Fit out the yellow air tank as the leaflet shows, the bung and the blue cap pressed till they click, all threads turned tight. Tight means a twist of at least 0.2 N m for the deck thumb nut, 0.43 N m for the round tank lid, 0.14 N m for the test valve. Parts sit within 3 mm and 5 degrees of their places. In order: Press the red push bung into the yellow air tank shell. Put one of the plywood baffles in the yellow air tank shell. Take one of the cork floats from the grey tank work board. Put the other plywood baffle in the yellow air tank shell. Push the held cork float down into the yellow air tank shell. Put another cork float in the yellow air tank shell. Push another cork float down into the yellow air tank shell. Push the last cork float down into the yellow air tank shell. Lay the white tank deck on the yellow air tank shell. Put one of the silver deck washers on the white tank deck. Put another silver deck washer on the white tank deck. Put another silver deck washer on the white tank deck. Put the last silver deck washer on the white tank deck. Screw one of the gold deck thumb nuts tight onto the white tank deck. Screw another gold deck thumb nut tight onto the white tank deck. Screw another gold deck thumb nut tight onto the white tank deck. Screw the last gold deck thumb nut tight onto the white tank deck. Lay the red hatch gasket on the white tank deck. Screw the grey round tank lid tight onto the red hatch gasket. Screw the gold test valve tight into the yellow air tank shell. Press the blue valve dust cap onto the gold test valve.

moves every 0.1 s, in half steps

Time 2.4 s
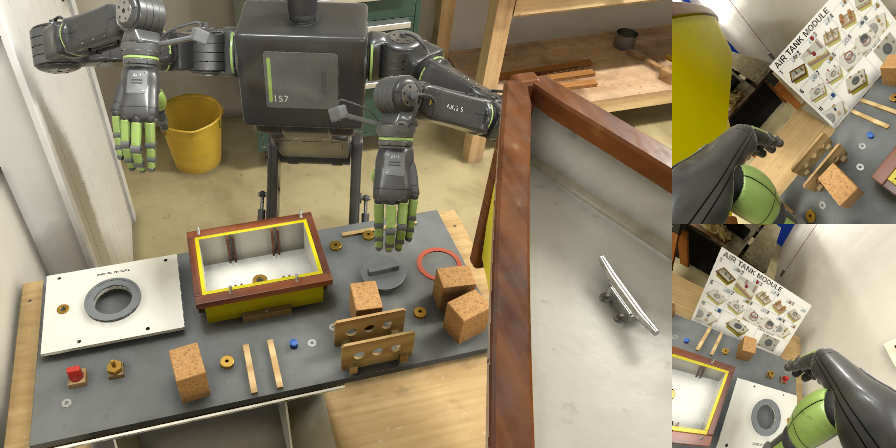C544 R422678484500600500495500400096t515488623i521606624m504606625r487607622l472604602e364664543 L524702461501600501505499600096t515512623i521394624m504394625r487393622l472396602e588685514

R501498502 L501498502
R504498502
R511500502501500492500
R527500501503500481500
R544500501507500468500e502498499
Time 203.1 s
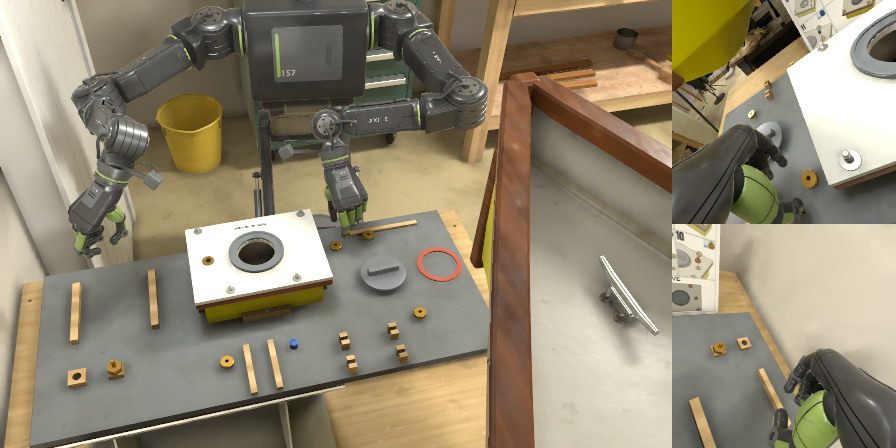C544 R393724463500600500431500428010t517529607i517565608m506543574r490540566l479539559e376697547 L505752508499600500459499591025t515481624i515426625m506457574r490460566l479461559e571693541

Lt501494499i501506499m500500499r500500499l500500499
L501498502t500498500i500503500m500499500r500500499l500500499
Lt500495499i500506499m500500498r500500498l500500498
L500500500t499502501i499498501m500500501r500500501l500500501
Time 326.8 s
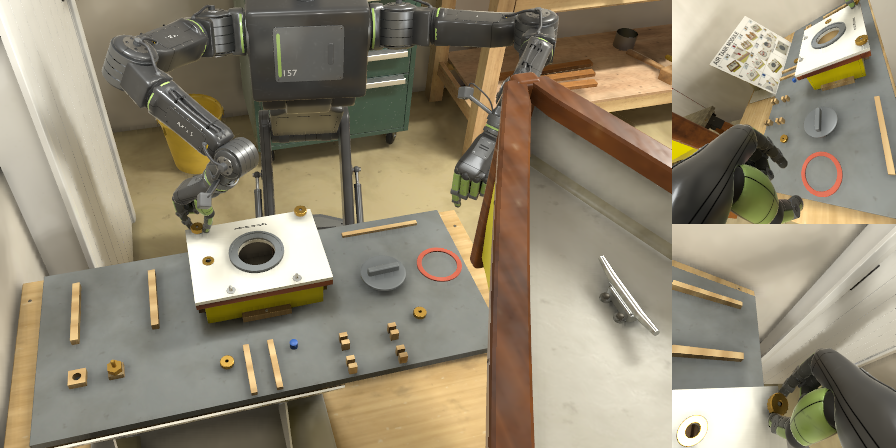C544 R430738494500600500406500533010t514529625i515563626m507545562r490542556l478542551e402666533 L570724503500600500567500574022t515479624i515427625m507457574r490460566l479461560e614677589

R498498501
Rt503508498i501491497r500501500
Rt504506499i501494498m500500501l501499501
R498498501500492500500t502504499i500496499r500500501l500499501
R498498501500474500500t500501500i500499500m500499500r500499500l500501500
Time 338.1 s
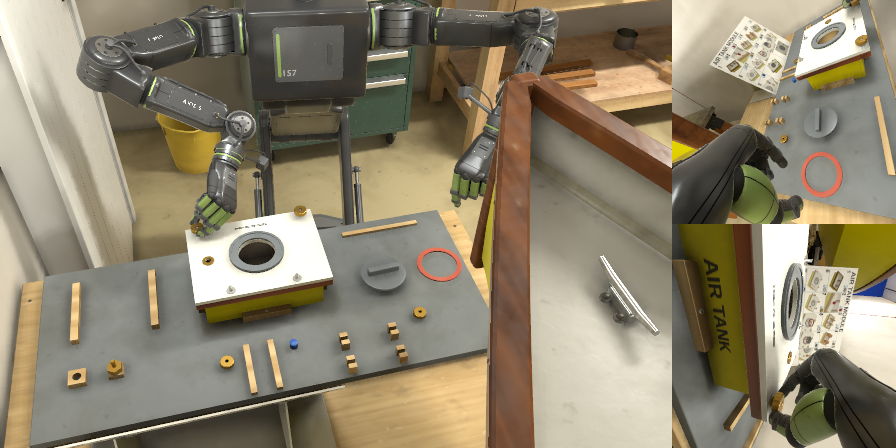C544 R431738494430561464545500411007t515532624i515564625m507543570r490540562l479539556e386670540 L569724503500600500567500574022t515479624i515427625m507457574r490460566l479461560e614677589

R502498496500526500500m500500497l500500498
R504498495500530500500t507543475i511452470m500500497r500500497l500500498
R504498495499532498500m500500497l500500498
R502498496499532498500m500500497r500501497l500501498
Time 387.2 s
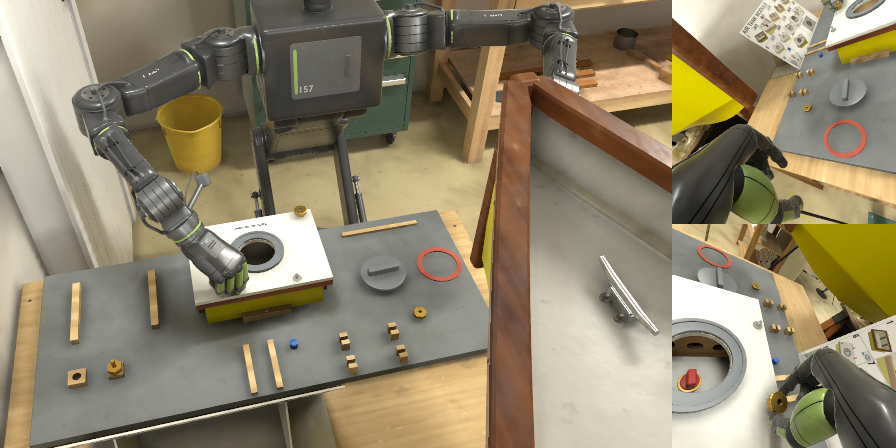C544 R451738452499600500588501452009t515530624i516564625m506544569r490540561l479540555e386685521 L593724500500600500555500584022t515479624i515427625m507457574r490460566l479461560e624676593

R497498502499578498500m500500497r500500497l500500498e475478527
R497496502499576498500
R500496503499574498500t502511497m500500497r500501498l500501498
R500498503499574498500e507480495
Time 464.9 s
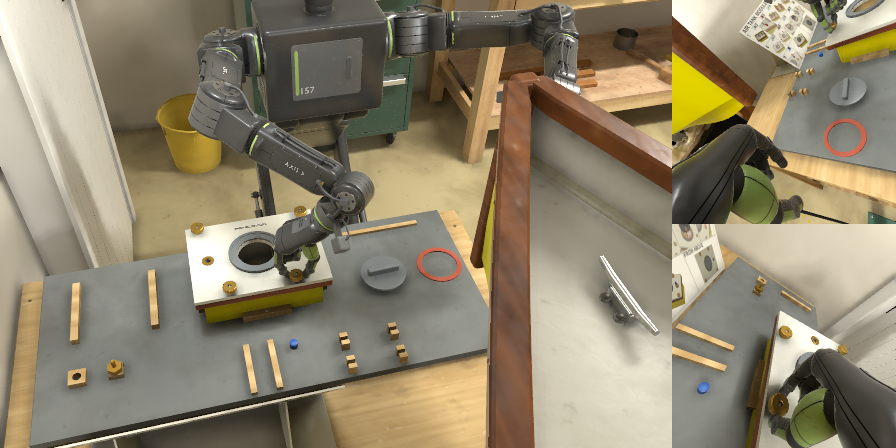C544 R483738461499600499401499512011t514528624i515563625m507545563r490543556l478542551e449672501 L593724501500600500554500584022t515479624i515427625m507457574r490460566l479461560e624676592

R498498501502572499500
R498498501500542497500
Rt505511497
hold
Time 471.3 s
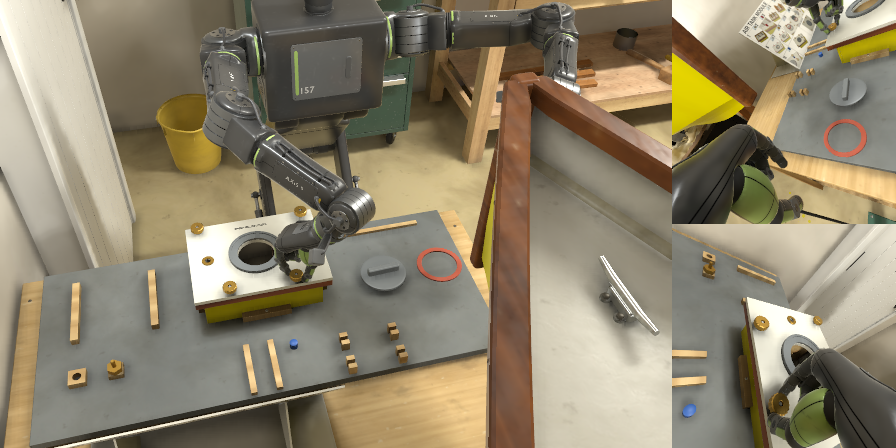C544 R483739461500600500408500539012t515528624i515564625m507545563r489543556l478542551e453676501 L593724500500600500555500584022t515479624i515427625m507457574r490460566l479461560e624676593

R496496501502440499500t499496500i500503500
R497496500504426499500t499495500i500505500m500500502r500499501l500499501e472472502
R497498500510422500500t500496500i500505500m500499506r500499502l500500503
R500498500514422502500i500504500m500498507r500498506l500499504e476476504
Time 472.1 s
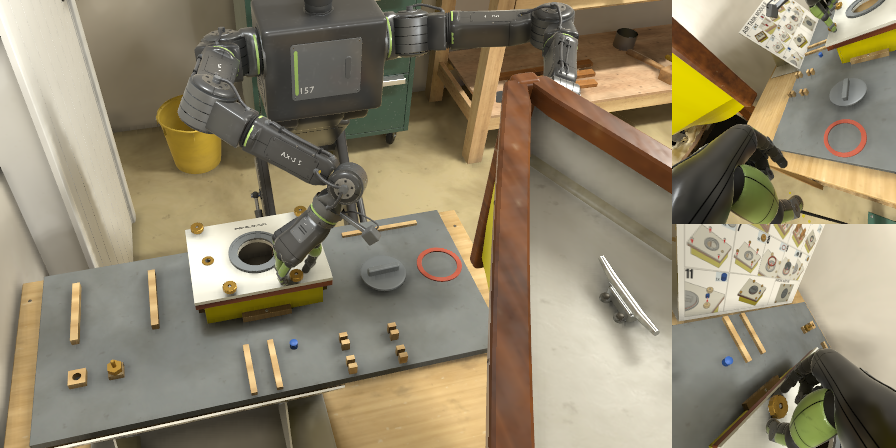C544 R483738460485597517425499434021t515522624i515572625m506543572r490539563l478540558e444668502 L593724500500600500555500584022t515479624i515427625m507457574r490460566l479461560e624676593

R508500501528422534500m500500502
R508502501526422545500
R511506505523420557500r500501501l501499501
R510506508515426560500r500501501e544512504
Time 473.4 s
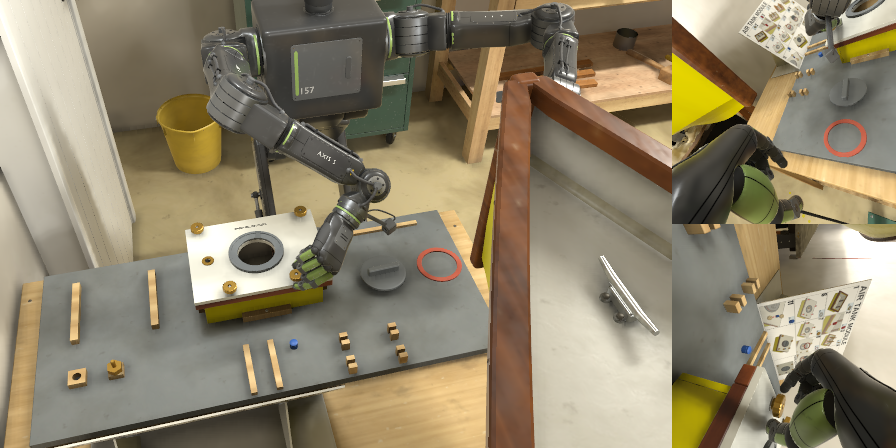C544 R484739461421562495507500400021t515522624i515572625m506543574r490540566l479539560e456668503 L593724500500600500555500584022t515479624i515427625m507457574r490460566l479461560e624676592

R504494512499464498500e461498493
R500494514497446500500e438498492
R496496512498434501500e418496494
R492498510500430500500e412488500
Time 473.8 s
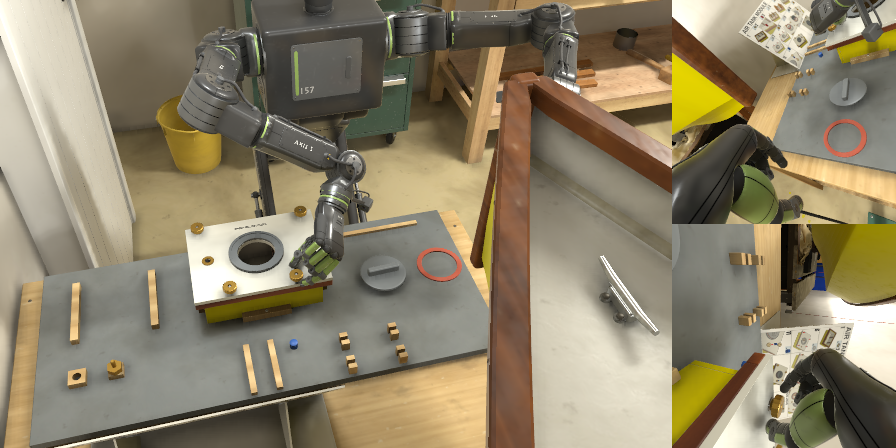C544 R485738462431561462548499412021t515522624i515572625m506543574r490540566l479539560e443667502 L593724500500600500555500584022t515479624i515427625m507457574r490460566l479461560e624676592

R491498511500432500500
R491500511500442500500e411500508
R493500507500454500500e425514508
R495498503500476500500e457510505
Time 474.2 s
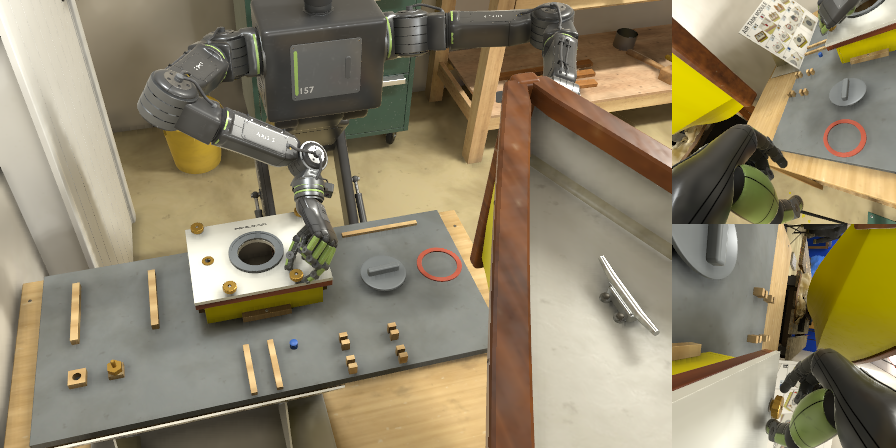C544 R485738463451561438578499437021t515522624i515572625m506543574r490540566l479539560e425667503 L593724500500600500555500584022t515479624i515427625m507457574r490460566l479461560e624676592

hold
R498500501
R498500501502500499500
hold
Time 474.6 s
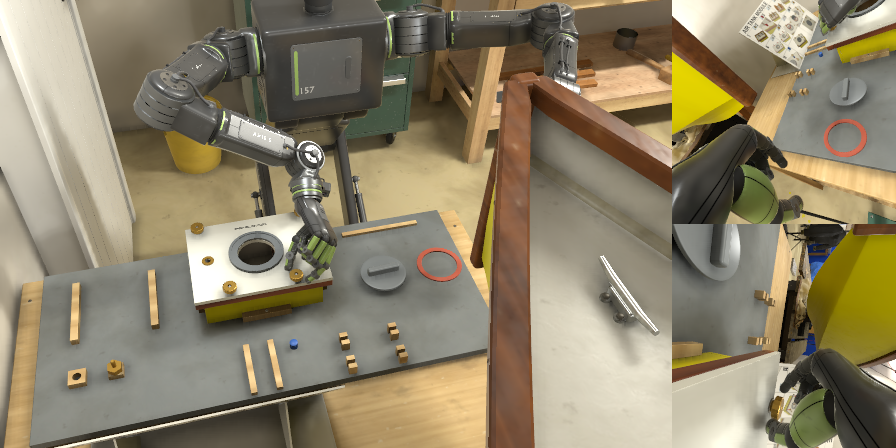C544 R485738462452562438579500438021t515522624i515572625m506543574r490540566l479539560e423667504 L593724500500600500555500584022t515479624i515427625m507457574r490460566l479461560e624676592

hold
hold
hold
R497498500
hold
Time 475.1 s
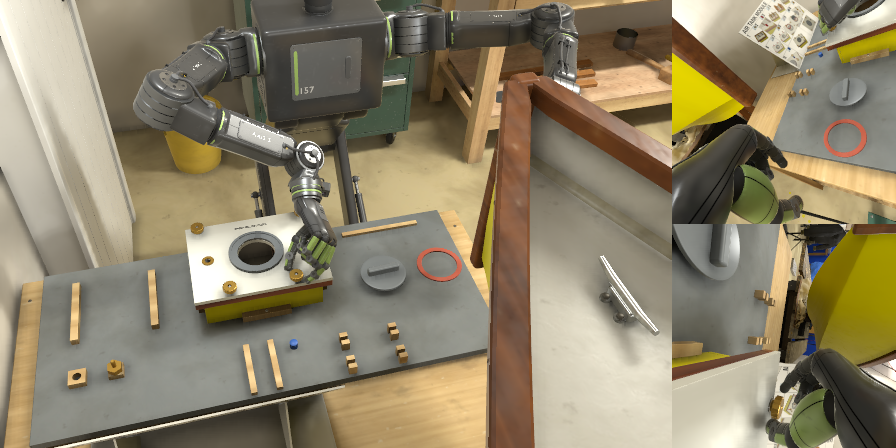C544 R485738462452562438579500438021t515522624i515572625m506543574r490540566l479539560e423667504 L593724500500600500555500584022t515479624i515427625m507457574r490460566l479461560e624676592

hold
hold
R494498499
R492498496t501505500i500495500
R493498497498500501500
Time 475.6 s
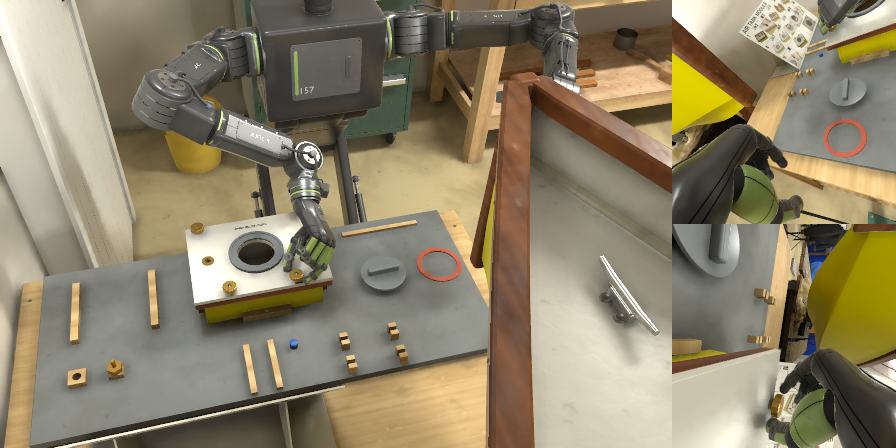C544 R484738462452562438579500438017t515524624i515569625m506543574r490540566l479539560e423667504 L593724500500600500555500584022t515479624i515427625m507457574r490460566l479461560e624676592

Rt500505500i500495500
R497498502500500500500t500504500i500495500
Rt500504500i500495500
R498498501t500500499i500499500
Rt502518495i503482494m500500499r500500499l500500499
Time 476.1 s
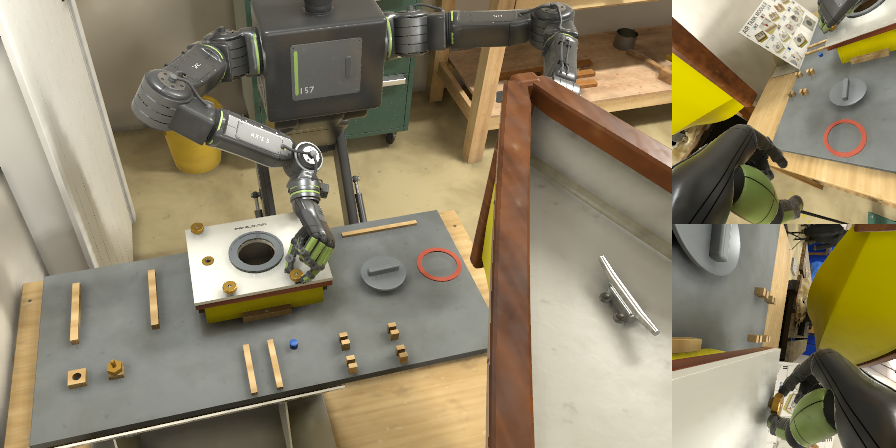C544 R484738462451561438579500438012t515528624i515565626m506543574r490540566l479539560e423667504 L593724500500600500555500584022t515479624i515427625m507457574r490460566l479461560e624676592

Rt504536484i506466483m500500497r500500497l500500497
R498498501500502500500t506547474i509456472l501500497
R498498501500508500500m500500497r500500497
R500498500500518500500m500500497r500500497l501501497
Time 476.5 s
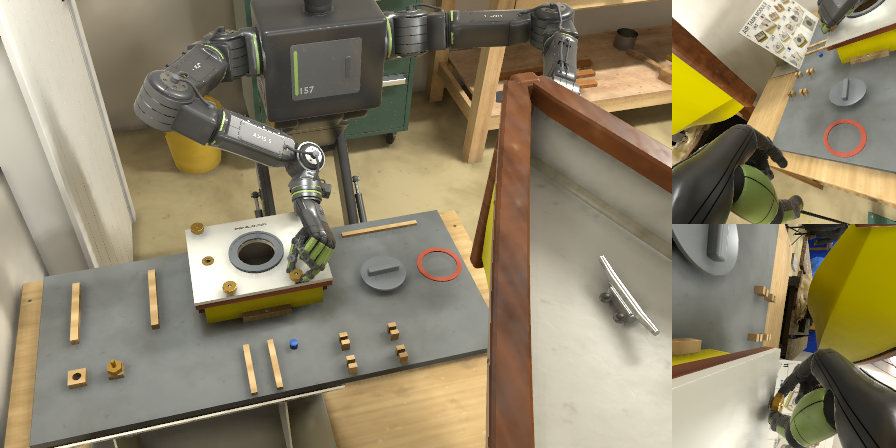C544 R484738462449561440576500435007t515531623i516564625m506543570r490540562l479539557e424667504 L593724501500600500555500584022t515479624i515427625m507457574r490460566l479461560e624676592

R502498496500526500500i509456473m500500497
R502498496500530500500m500500497r500500497l500500498
R502496496500532500500m500500497r500501497l500500498e546504492
R502496496499532498500
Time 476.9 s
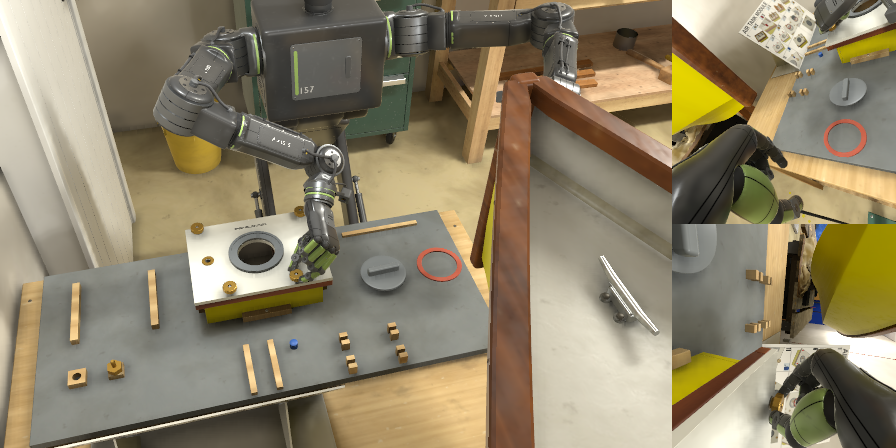C544 R484738462437562453559500420007t515531623i516563625m506543566r490540558l479540553e432669502 L593724500500600500555500584022t515479624i515427625m507457574r490460566l479461560e624676592

R502496496497530500500m500500497r500501498l500501498
R502496496498526501500
R502496499500516500500
Rm500501499r499501499l500501499
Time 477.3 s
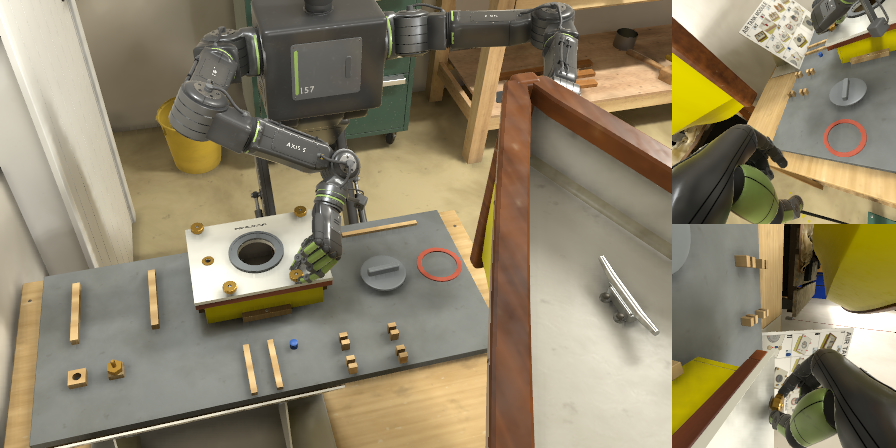C544 R484738462430561463546500411007t515532623i516563625m506543564r490541557l479541552e439671501 L593724500500600500555500584022t515479624i515427625m507457574r490460566l479461560e624676592

hold
hold
R499496498500508500500m500501499r500502499
R499496498500518500500
R500496497500524500500
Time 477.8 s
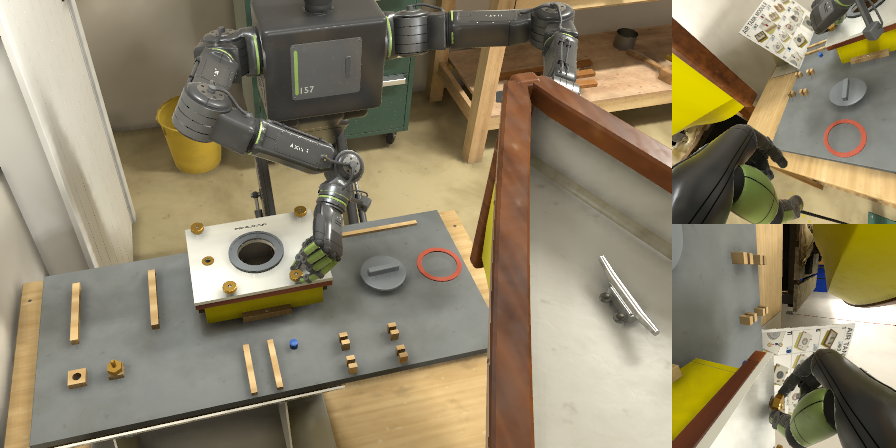C544 R485738462428562468541500409007t515532623i516564625m506545563r490543556l478541551e441672501 L593724500500600500555500584022t515479624i515427625m507457574r490460566l479461560e624676592

R500496497500526500500t506540478i509458475
R500496497499528498500t505534484i507464482l500501499e534508500
R500496497499528498500t504533485i506465483
R499496498498524501500t503526490i505472488m500500499r500500499
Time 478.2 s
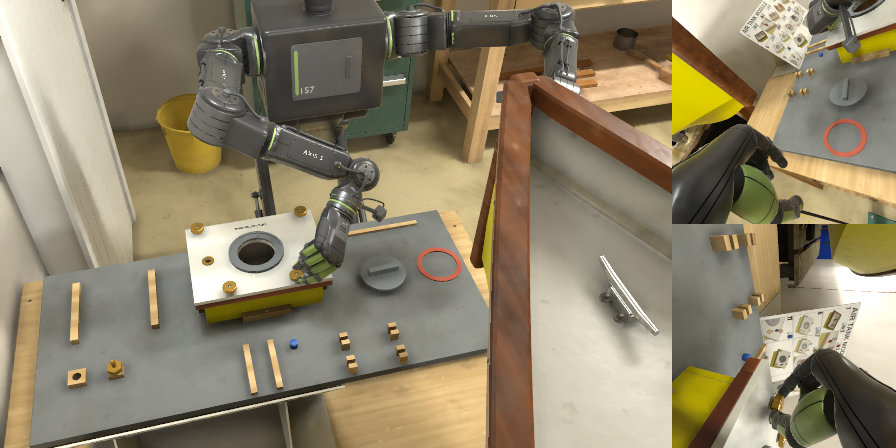C544 R485738461423562483521500402008t515531623i516563625m507545562r490544556l478542550e448674501 L593724500500600500555500584022t515479624i515427625m507457574r490460566l479461560e624676592

R498496501500520500500t503525490i504474489
R497496502500514500500t503521493i503479492
Rt503526490i503474489
R498498504t504531487i503470486m500500501r500500501
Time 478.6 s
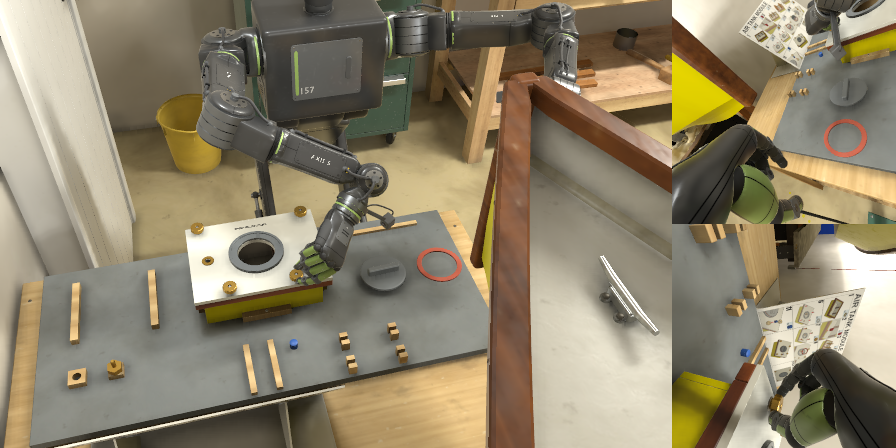C544 R485738461422562491511500401008t515531624i518563625m507545562r490543555l478542550e451676501 L593724500500600500555500584022t515479624i515427625m507457574r490460566l479461560e624676593

Rt505535483i505465482
Rt506539480i506462478
Rt506542476i508458474
R495496503500502500500t507544475i509457473
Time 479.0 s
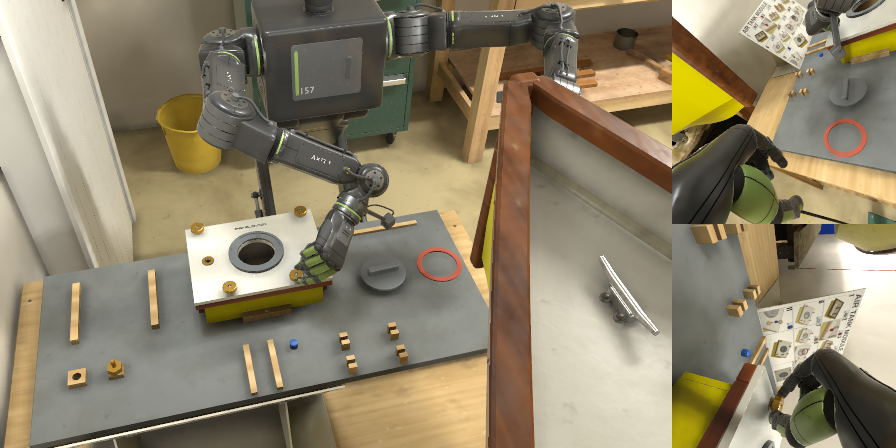C544 R485738461422562491511500401007t515532623i516563625m507545562r490543556l478542550e451676501 L593724500500600500555500584022t515479624i515427625m507457574r490460566l479461560e624676593

R496496501500510500500t507543475
R488498496500520500500t503537477l500499501
R489498495500524500500
R489498495498526501500
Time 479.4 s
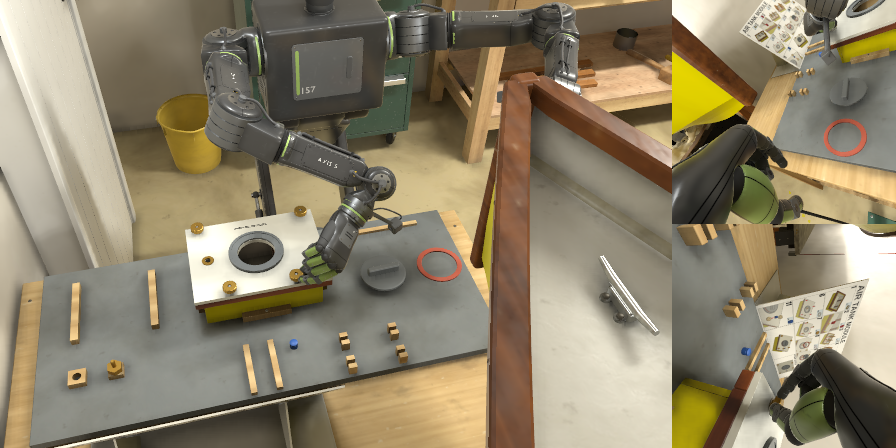C544 R486738461422562500501500400000t519538622i516561624m507545563r490543556l478542551e454678501 L593724500500600500554500584022t515479624i515427625m507457574r490460566l479461560e624675593

R488498496498528501500t503534480i508461477l501500500
R488498496500528500500t502530484i507464481
R487498499501526502500t501526487i506469485m500500501r500499501l501500501
R486498500501524502500t500523488i505471486m500499502
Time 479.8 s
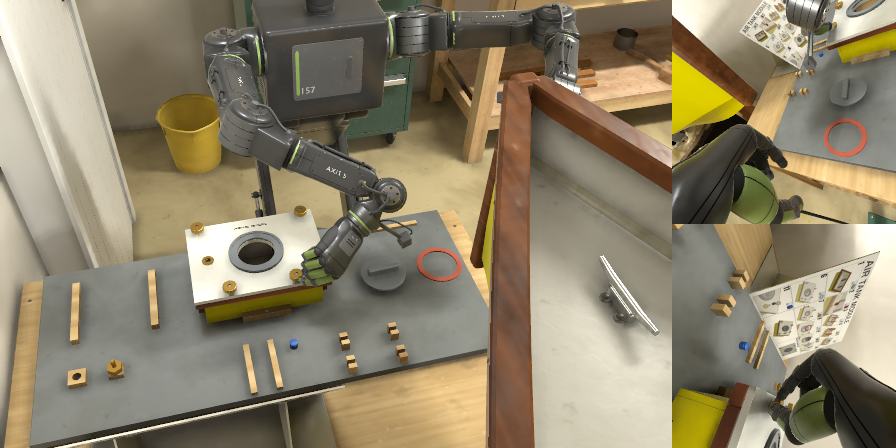C544 R487738460423562515481500402000t519539622i516559624m507545563r490543556l478542551e460681502 L593724500500600500554500584022t515479624i515427625m507457574r490460566l479461560e624675593

Rt499519492i504477490r500499501
R486498505498506501500t499514495i503482493m500500503r500500502l500499502
Rt498509497i502488496m500500503r500499502
R486500507501502502500t497503499i500493498m500500503r500499502l501499502
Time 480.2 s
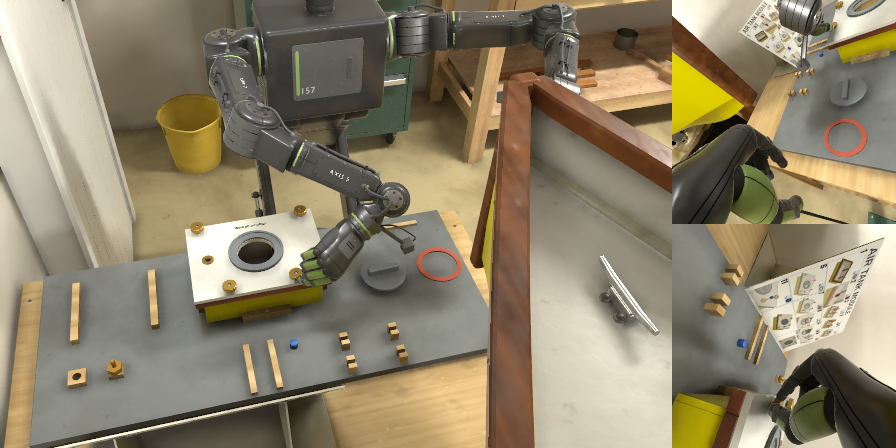C544 R487738460424562519475499403000t519538622i517558624m507544566r490542559l478541553e461682502 L593724500500600500554500584022t515479624i515427625m507457574r490460566l479461560e624675593

Rt497499500i500498499m500499503r500499502l501499502
Rr500500503l501499502
R497498502500500500500t497499500i500497499m500500502l500500502
hold
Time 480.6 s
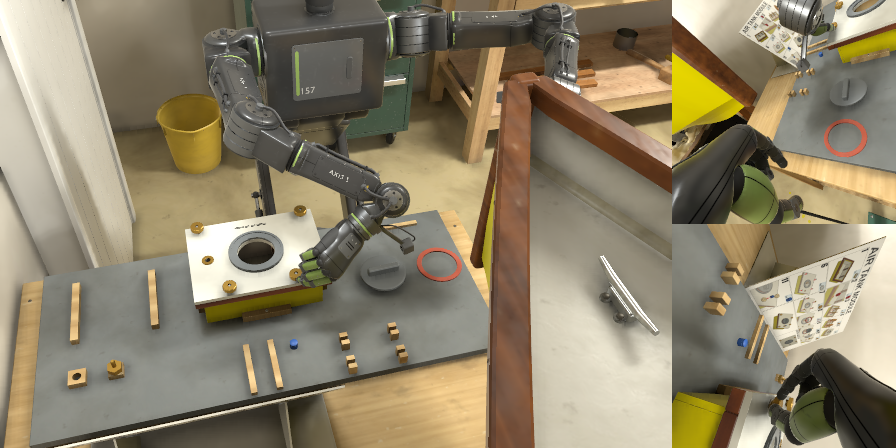C544 R487738460424562519475500403000t518537623i517560624m507543569r490541562l479539556e462682502 L593724500500600500555500584022t515479624i515427625m507457574r490460566l479461560e624675593

Ri500496499m500500502r500499501l500500501
Rt499501500i500496499
R498498501500500500500
hold
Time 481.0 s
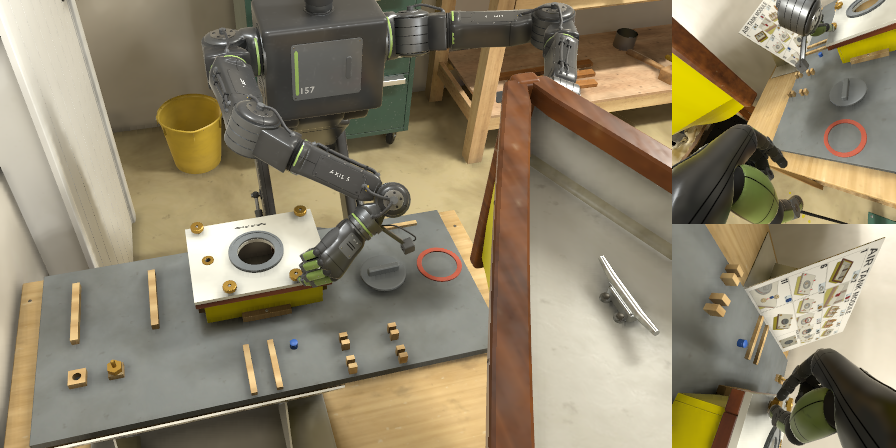C544 R487737460424562519475500403000t517537623i516559624m507543571r490540563l479539557e462682503 L593724500500600500555500584022t515479624i515427625m507457574r490460566l479461560e624676593

Rt498501500i500496499
hold
R497498502
Rt499502499
hold
Ri501496499
hold
Rt499500500i500497499r500500501l500500501
Rt499494501i499503500m500500501r500500502
Rt499487502i499510501m500500502l500500502
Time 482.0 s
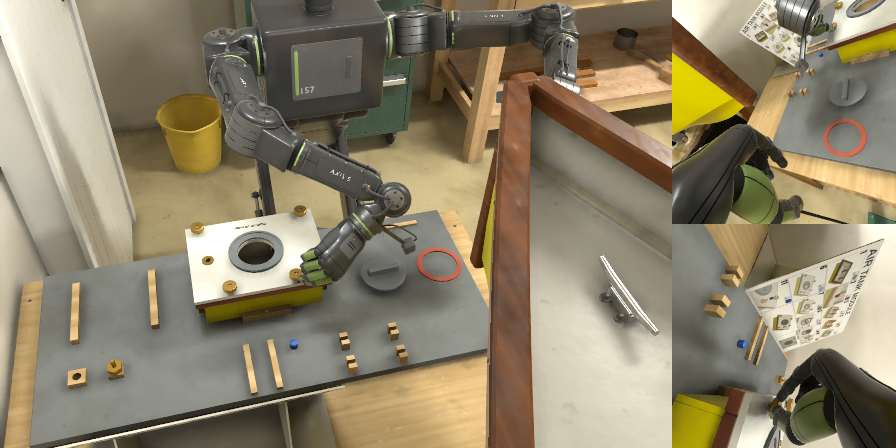C544 R487737460424562519475500403000t516537623i516558624m507543571r490540564l478539557e463682503 L593724500500600500555500584022t515479624i515427625m507457574r490460566l479461560e624676593

Rt499486502i499513501r500500502
Rm499500502
R498498501l501500501
Rm500500501
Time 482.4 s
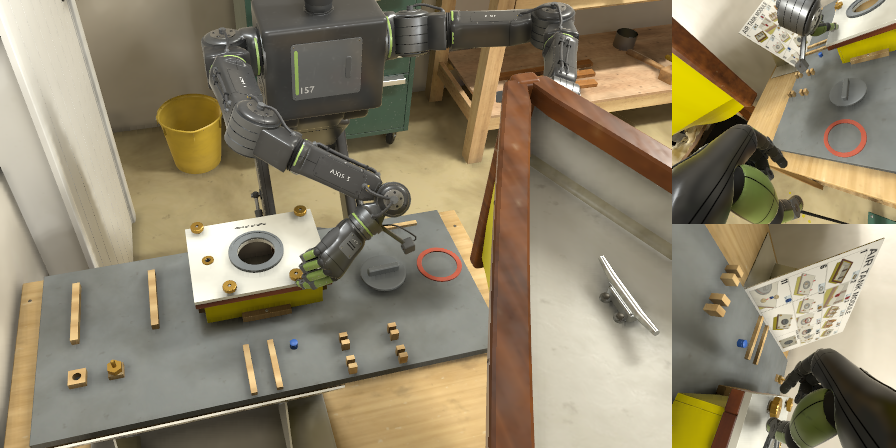C544 R487737460424562519475500403019t515523624i515571625m506543574r490540566l479539559e463682503 L593724500500600500555500584022t515479624i515427625m507457574r490460566l479461560e624675592

Rl500500501
R495498503500498500500
R487500506500490500500
R484502509501482502500
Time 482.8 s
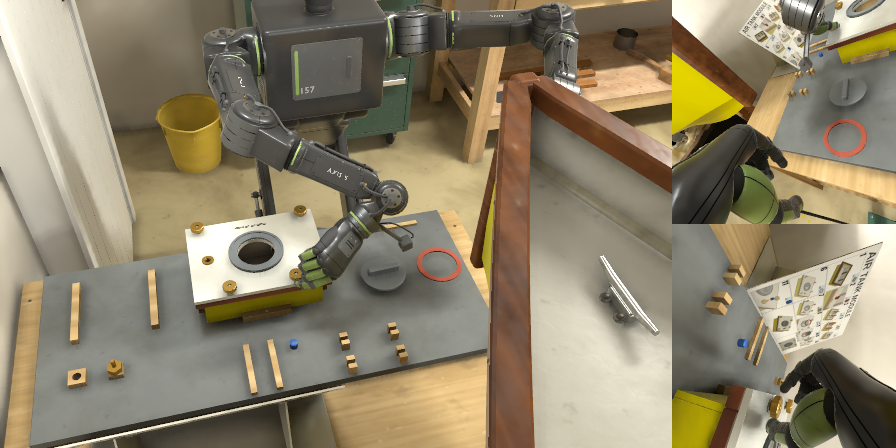C544 R486738461423562515480500402020t515523625i515571625m506543574r490540566l478539560e461682502 L593724500500600500555500584022t515479624i515427625m507457574r490460566l479461560e624676592

R490500510501474502500
R496498508500462500500
R496498508500446500500
R495498511500434500500e439464496
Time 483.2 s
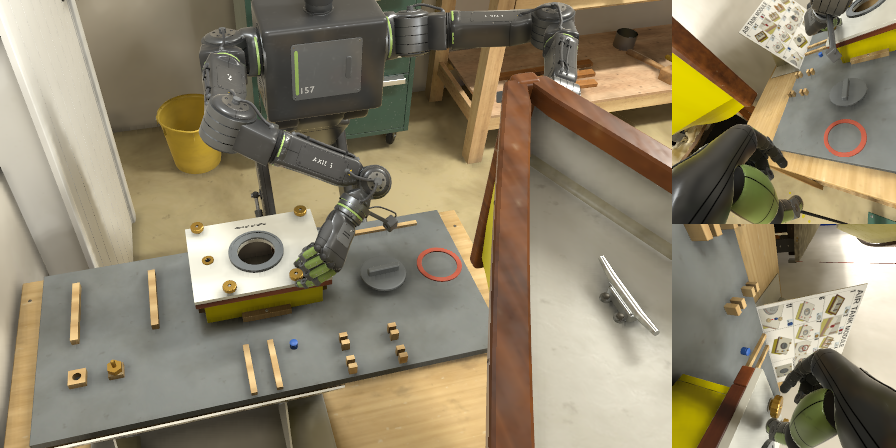C544 R485738461422561489514500401020t515523625i515571625m506543574r490540566l478539560e451678501 L593724500500600500555500584022t515479624i515427625m507457574r490460566l479461560e624676593

R494498512500430500500
R492498513500430500500
R492498513500428500500
R492498510500432500500e416478512
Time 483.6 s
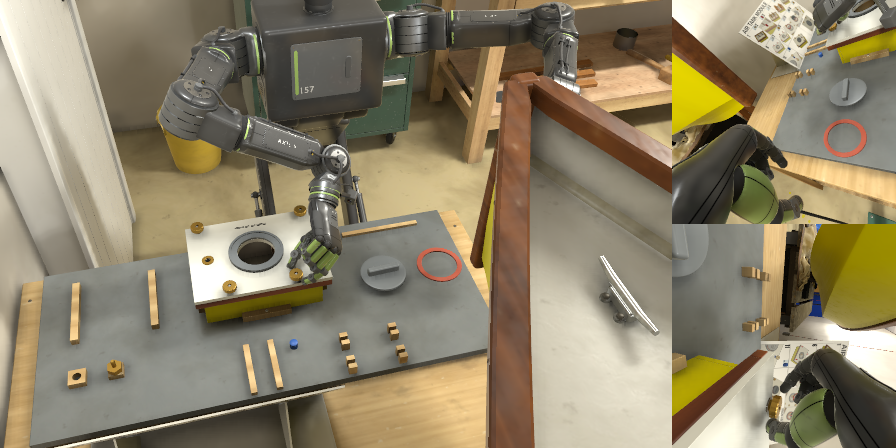C544 R485738462438561450563500422020t515523625i515571625m506543574r490540566l478539560e434671501 L593724500500600500555500584022t515479624i515427625m507457574r490460566l479461560e624675592

R491498508502446499500e425480515
R495498506502464499500e448488512
R497498502500482500500
R498500501
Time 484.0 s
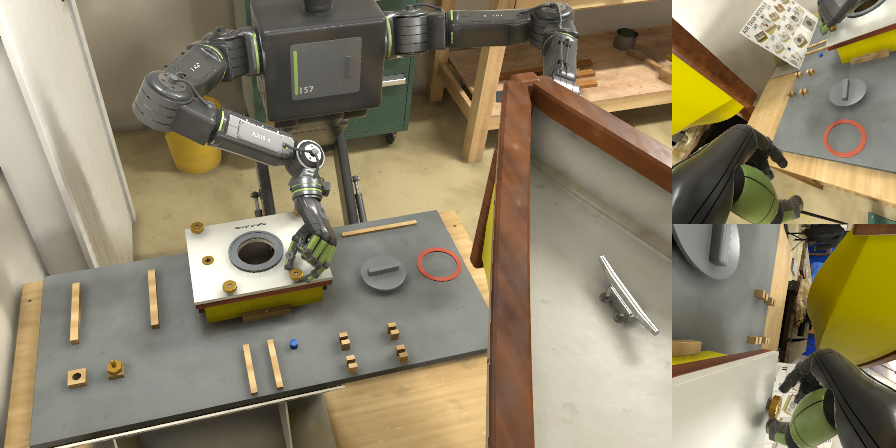C544 R485738462451561437579500439020t515523625i515571625m506543574r490540566l478539560e423668504 L593724500500600500555500584022t515479624i515427625m507457574r490460566l479461560e624675592

R498500501
hold
hold
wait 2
R493500500500502497500
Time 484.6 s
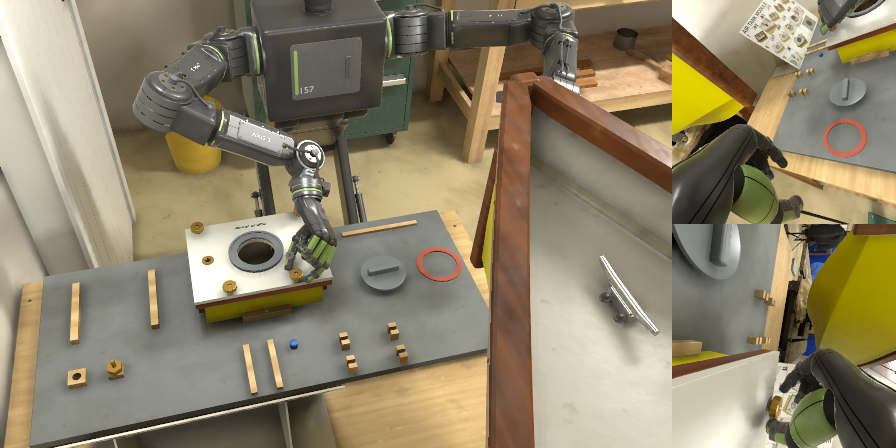C544 R485738462451561438579500438020t515523625i515571625m506543574r490540566l478539560e423668504 L593724500500600500555500584022t515479624i515427625m507457574r490460566l479461560e624675592

R489502498t500506500i500496500
hold
Rt500505500i500496500
Rt500505500i500496500
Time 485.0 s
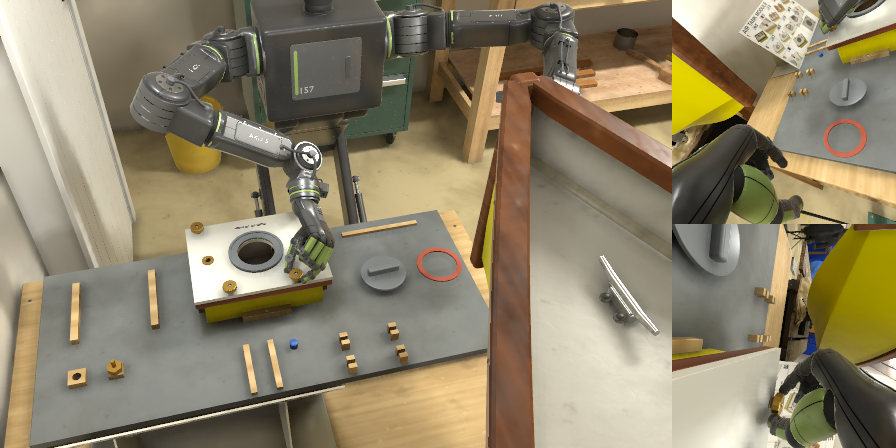C544 R483738462451562438578500438013t515528625i515567625m507543574r490540566l478539560e422668504 L593724500500600500555500584022t515479624i515427625m507457574r490460566l479461560e624675592

Rt500505500i500496500
Rt500499500i500496500
Rt501510497i501492498
R497498500t503529489i504475490m500500498r500500498l500500498
Rt506544477i508461478m500500497r500500497l501500497
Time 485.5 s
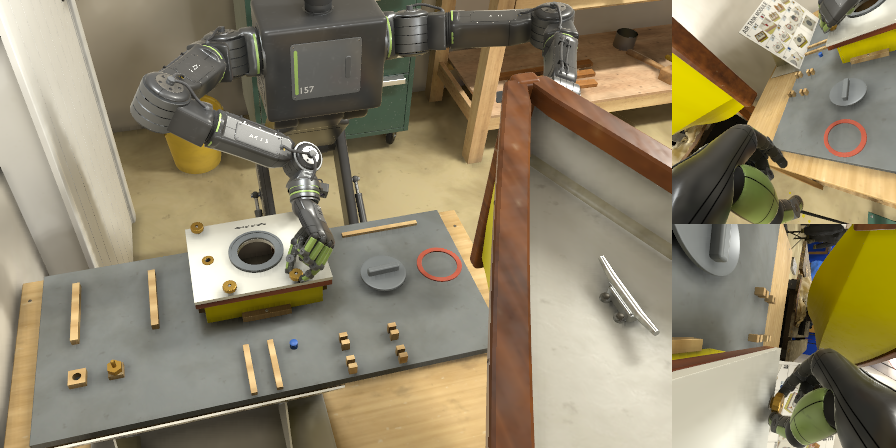C544 R483738462451562438578500438008t515530624i515563625m507543573r490540565l478539559e422668504 L593724500500600500555500584022t515479624i515427625m507457574r490460566l479461560e624676592

Rt507548472i510457473m500500497
Rm500500497r500500497l501501497
R500498500500508500500m500500497r500500497
R502498499500518500500m500500497l500500498
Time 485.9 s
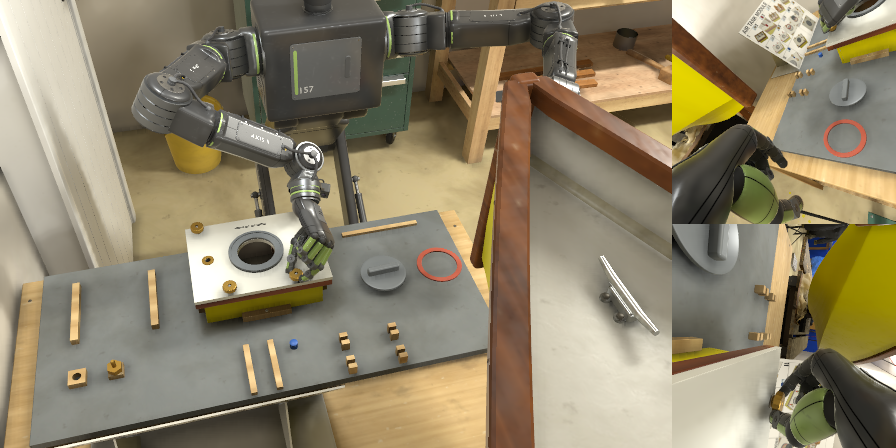C544 R483738462450562439577500436007t515532624i515565625m507544569r491540561l479540555e423669504 L593724501500600500555500584022t515479624i515427625m507457574r490460566l479461560e624675592

R503498498500526500500t507545474m500500497r500500497l500500498
R505496497500530500500
R505496497500532500500t507546473m500500497r500501497l500501498e550506492
R504496499500532500500
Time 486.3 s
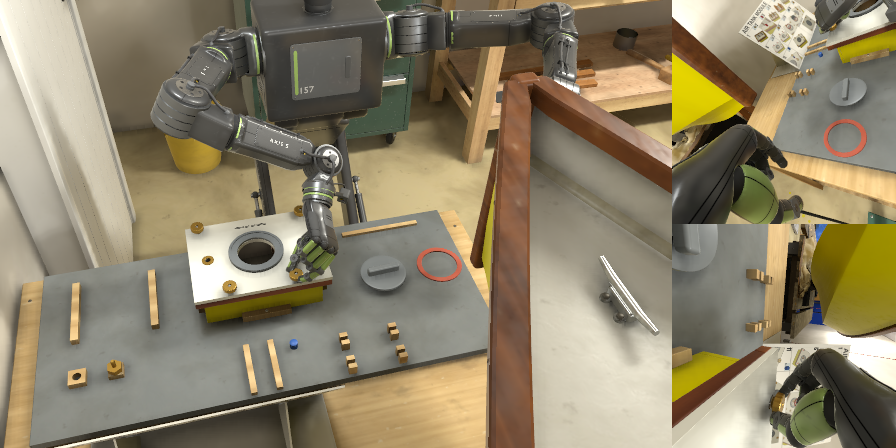C544 R484739462437562453560500420007t513531624i515563624m507544565r491541558l479541553e431670502 L593724500500600500555500584022t515479624i515427625m507457574r490460566l479461560e624676592

R504496499500530500500t508547472i509458475m500500497r499501498l500501498
R504496499500526500500
R503494500500516500500
Rt510546473m500501499r500502499
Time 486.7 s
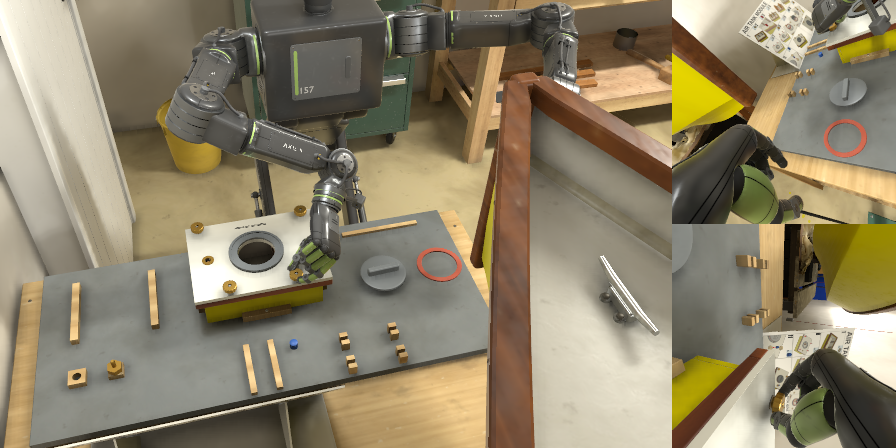C544 R484739462431562463547500412007t513532624i516564624m507544563r490541556l478541551e437672501 L593724500500600500555500584022t515479624i515427625m507457574r490460566l479461560e624676592

hold
R501496502500502500500
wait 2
Rt504526490i504476491
Rt501500500i500499500
Rt500498500i499502500
